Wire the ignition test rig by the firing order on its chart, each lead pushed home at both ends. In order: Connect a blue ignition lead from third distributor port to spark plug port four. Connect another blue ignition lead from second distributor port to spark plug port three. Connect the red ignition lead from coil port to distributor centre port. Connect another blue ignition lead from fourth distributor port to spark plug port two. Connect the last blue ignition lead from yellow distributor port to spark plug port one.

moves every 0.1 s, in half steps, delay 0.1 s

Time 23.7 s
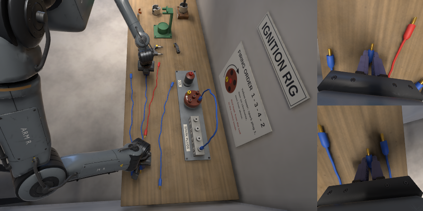C564 R494727271499598479400499503014e439608256 L498727414501598520600500497014e457616460

hold
R506466500 L503470497
R513434504501506499500 L508438494499498499500
R526424508504522487500 L521422487491492489500
R537428511508538474500 L535416481483484475500
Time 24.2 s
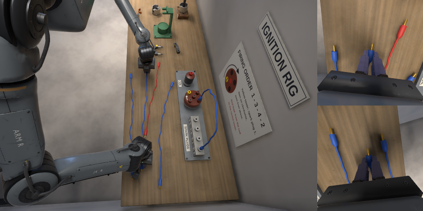C564 R496718272500598480400501507014e437606254 L499718413502598519600498498014e455615462

R541440512513542463500 L542424477474478467500
R543454513519540457500 L545438471468476464500
R545464513523536456500 L550446468465476464500
R548466513526534456500 L555450467461476465500
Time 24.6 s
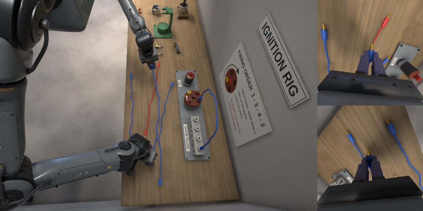C564 R505706274522597488411525538014e427601250 L508703408525597501595476518014e453608474

R550470515529534456500 L557456466460476467500
R551474516532532458500 L557460466458476468500
R553476515535530458500 L560462466456478471500
R554476513538530461500 L562464468454480473500
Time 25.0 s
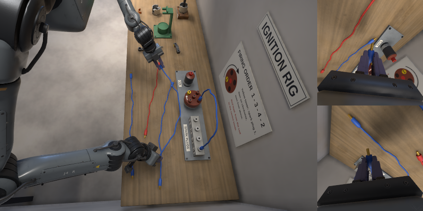C564 R517699277551586500435539565014e420599252 L521693400549585479582464544014e451604478

R553476515540528464500 L564468468453482474500
R554478516543526464500 L566472469451482475500
R554480516545522465500 L566476469452486478500
R554482516547520465500 L569482472450488480500
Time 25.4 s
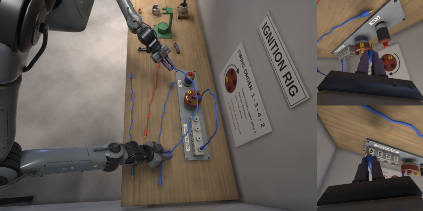C564 R529694281574566511461528588014e416603259 L536686393567563461568470567014e450606476

R558484517549514467500 L573490470447490480500
R563490522547510465500 L572496469447494483500
R573496531538502461500 L574498458452496484500
R583502549525496460500 L577502446459498488500
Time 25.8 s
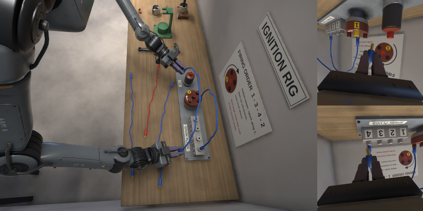C564 R542692285590538522475503597014e422610268 L551685386577534446560490580014e453612466

R585506565512496473500 L571510427474498492500
R581514575 L559516418
R575520561 L550518428
R566520538 L546518450
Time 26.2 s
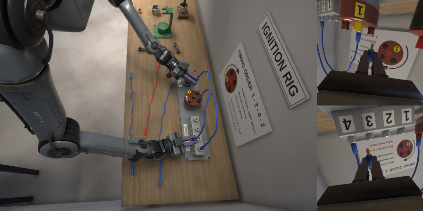C564 R560694299594521527473500596014e441619279 L566687370579521443559500581014e464620447

R540512519 L529510473
hold
hold
hold
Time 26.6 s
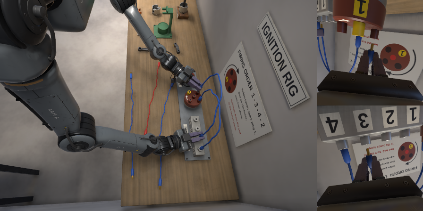C564 R567696303594522527473500596014e451621284 L571689365579521443559500581014e471621438

hold
hold
R500500500
hold
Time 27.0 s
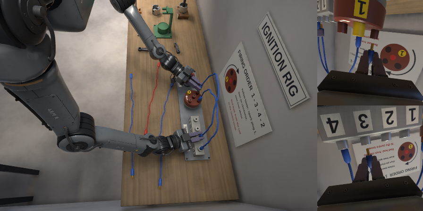C564 R567696303594522527473500596014e451621284 L571689365579521443559500581014e470621438

hold
R503504500 L501508499
R504510499 L501514499
R503512500 L503514500
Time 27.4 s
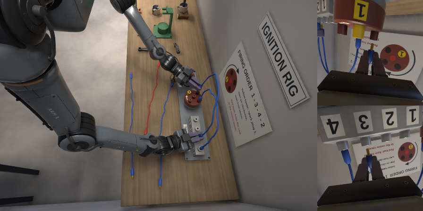C564 R567697303594521527473500596014e452621284 L571690365579521443559500581014e471621438

R500514500 L501516501
R500514500 L500514500499502501500
R501512499 L500512500
R500508500500500500500 L500508500500500500500
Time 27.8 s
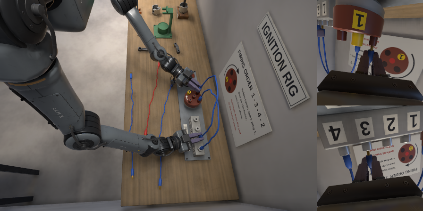C564 R568700303594521527473500596014e455621285 L571693365579521442559501581014e473621435

hold
hold
R500514500 L500512500
R500522500 L500520500
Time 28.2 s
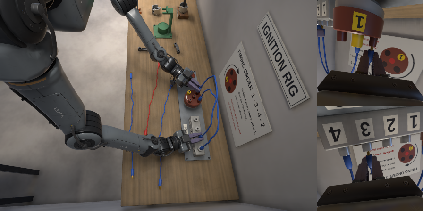C564 R568700303594520527473500596014e456621285 L571693365579520442559500581014e473621434

R500526500 L500524500
R500530500 L500528500
R500536500 L500534500
R500540500 L500530500
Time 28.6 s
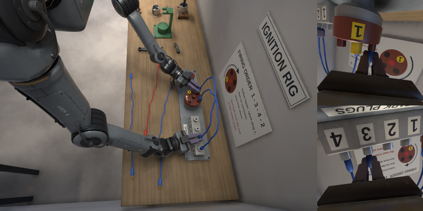C564 R568702303595518527472499596014e460621287 L571696365579518442559500581014e475620431

L500532500
R497532500 L500530500
R497520500 L500520500
R497508500 L500510500
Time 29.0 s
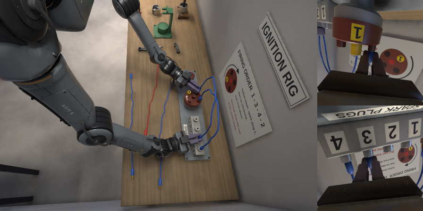C564 R568703303595516527472500596014e463620288 L571696365579516441559500581014e476620429

R497502500 L500504500
R499498499 L500500500
L500498500
hold
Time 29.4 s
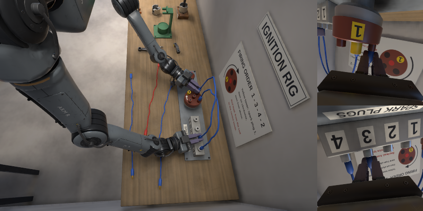C564 R568703303594520527473500596014e460621287 L571696365579520442559500581014e474621431

hold
hold
R500500500500500500500 L500500500500500500500
hold
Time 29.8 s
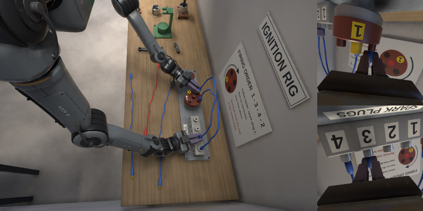C564 R568703303594520527473500596014e460621287 L571696365579520442559500581014e474621431

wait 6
R500500500500500500514 L500500500500500500514
hold
hold
hold
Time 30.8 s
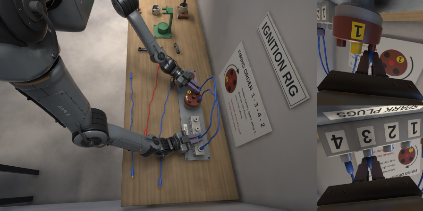C564 R568703303594520527473500596014e460621287 L571696365579520442559500581015e475620431

hold
hold
hold
hold
R467494494494498500500 L479496516503500503500
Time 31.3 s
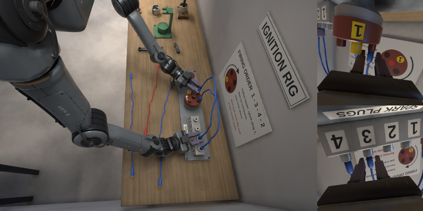C564 R568703303594520527473500596028e460621287 L571696365579520442559500581028e475620431

R438486487486496497500 L458490535506500503500
R423490493470494493500 L440490551517500505500
R439490500455490487500 L442488558531502508500
R449490509445488485500 L456488560541504509500
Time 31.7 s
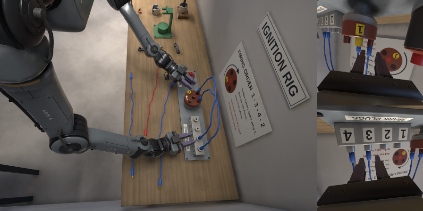C564 R556701301594522527469517594028e447620282 L562694373578528444559494580028e466621443

R451492516442488488500 L466494559545506511500
R457496525445488497500 L473500557547508512500
R465498530445490508500 L477506561548510513500
R471500533445492517500 L474510558547512515500
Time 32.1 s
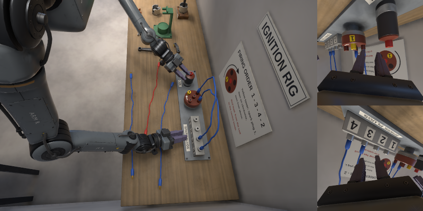C564 R546699305592529525462556574028e436618278 L554693387572553455565473571028e459615461

R471502533447490521500 L470514554546514516500
R469504529448486522500 L466516553544516518500
R466504523449484524500 L463516553543516519500
R464506520451484528500 L460518550543518522500
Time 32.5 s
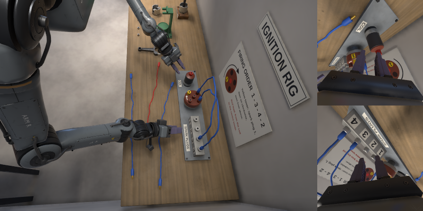C564 R539700312584552517447573543028e430615273 L547696399560574470576460551028e461609471

R461508518452482529500 L461518549541520523500
R459510513454478531500 L461518549539520523500
R453512508458480535500 L457520547537522525500
R443512504467490543500 L456520546536524529500
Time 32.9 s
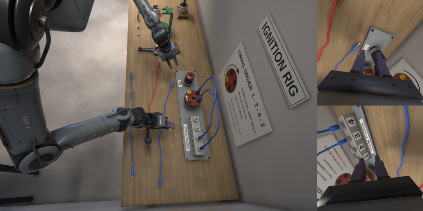C564 R530701316568573506427567507028e429614271 L538700410542590488589462526028e464605477

R435514504477502550500 L457520547534524531500
R432518501480510553500 L458520549533524529500
R429520498480512556500 L457522547530524532500
R429522498481514557500 L454528547527524532500
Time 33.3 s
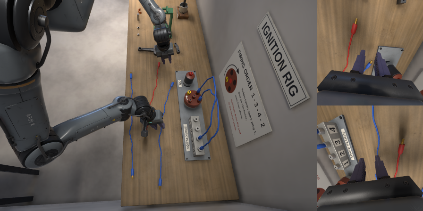C564 R515705316536593490407536498028e430615273 L528705421521598507598479500028e468605476

R432526496483514553500 L454534550525522532500
R439538497487512540500 L461542543516514524500
R452546498491508527500 L471542530506508511500
R470532499 L482526516
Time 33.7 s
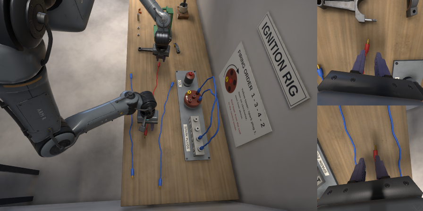C564 R501712316501597477400503505028e435619281 L519713431504598520599500485028e470608471

hold
hold
hold
hold
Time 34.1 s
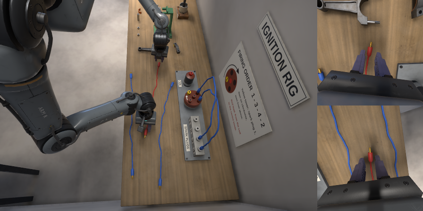C564 R499714315498597476400499505028e435619283 L518715432503598520599500484028e470607472

hold
R501518501501506501500 L500518497
R501536501503514500500 L500536497501500501500
R500544500504516499500 L500544500
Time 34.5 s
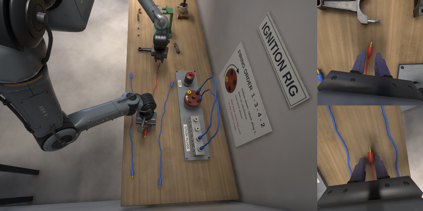C564 R499717316497597477400499509028e435620285 L518717432503598520599500484028e471608471

R499546499504512499500 L500544500501500499500
R497540500503506500500 L499538499
R499528501 L500528500
R503514500 L500514500
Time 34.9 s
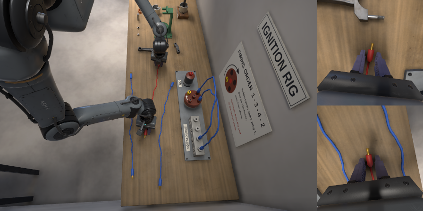C564 R499726316496598480401499516028e436621292 L518726432503598521599500484028e473610467

hold
hold
R500500500500500500472 L500500500500500500472
hold
hold
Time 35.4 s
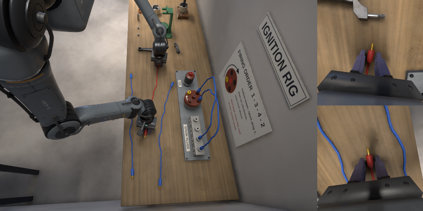C564 R499727316496598480401499516028e436621293 L518727432503598521599500484028e474611466

hold
hold
hold
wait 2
R501468501500502500500 L501466499499498499500
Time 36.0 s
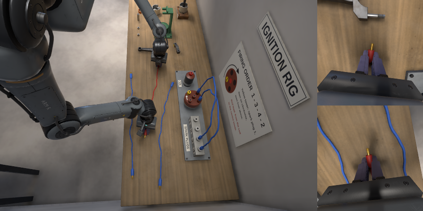C564 R499727316496598480401499516014e436621293 L518727432503598521599500484014e474611466

R509434503501504496500 L506432497497494492500
R520420508505512480500e460488470 L510426498491482478500
R528420511512522464500e447484474 L513432496485468463500
R533428515518528456500 L514440494478462457500
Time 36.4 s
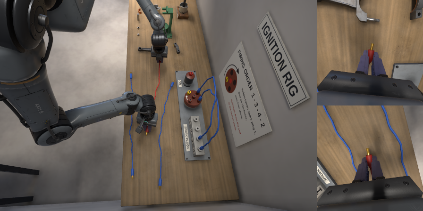C564 R502713317505598483403509523014e431620288 L520714431513598517599488494014e469607474

R540438513520532453500 L518446490474462455500
R545446513525532454500 L522448491472464457500
R548450516527530454500 L522452491470466460500
R550454518529528456500 L524454490467466460500
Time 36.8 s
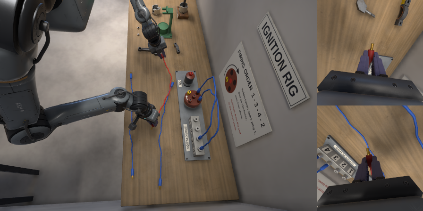C564 R511700320535593494419534548014e418616288 L524702429540591506587460527014e462598485

R551458519533526457500 L528454488464468460500
R553460520536524460500 L531454488460470461500e479496505
R554462522539524460500 L531456488457472464500
R556464523540522461500 L532458487456474465500
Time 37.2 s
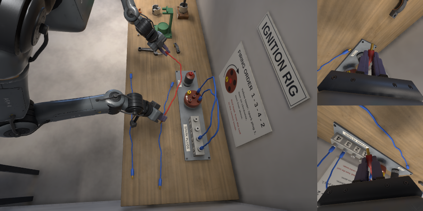C564 R523691324563577507443540572014e411613292 L530692427565576494563450559014e457596488

R556470523542518462500 L534460482453476468500
R558476526545516462500 L535464478450478468500
R560482530546512464500 L538468478450482468500
R560490533549510467500 L538478472447486471500
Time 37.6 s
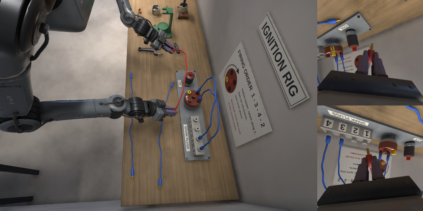C564 R535685330584552518465526590014e412614295 L537684423583553483540465585014e452598486

R559496540548508468500 L543488467447488474500
R560500561538504475500 L547496451450492477500
R561504581528502483500 L551502433456494480500
R561510592514500491500 L558510417473498488500e532552417
